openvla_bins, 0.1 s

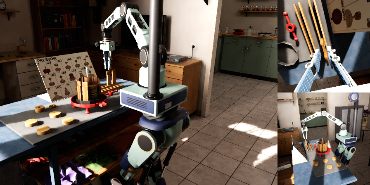R -228 -195 1724, -1 94 33, -76 -22 61, 22. Base. Camera 1363, 1 -94 -33

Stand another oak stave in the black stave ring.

128 135 130 128 128 128 40 128 128 128
